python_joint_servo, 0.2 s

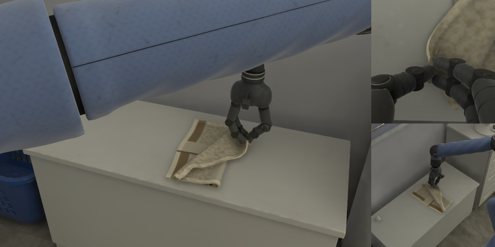R joints 100 46 -118 88 -70 8 42, 828 -414 505, 0 0 -100, 3 100 0, 0, tips 0 -9 173, 15 9 176, -15 9 176. Torso joints 347. Camera -103 -590 1120, 79 31 -53, 36 -93 0
arm.servo_j([1.751, 0.812, -2.061, 1.530, -1.214, 0.135, 0.739])
arm.gripper.move(0.000)
arm.move_thumb(0.000, -0.009, 0.173)
arm.move_index(0.015, 0.009, 0.176)
arm.move_middle(-0.015, 0.009, 0.176)
torso.move(0.347)

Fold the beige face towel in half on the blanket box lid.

arm.servo_j([1.761, 0.786, -2.029, 1.507, -1.257, 0.144, 0.872])
arm.move_thumb(0.000, -0.005, 0.172)
arm.move_index(0.015, 0.006, 0.175)
arm.move_middle(-0.015, 0.005, 0.175)
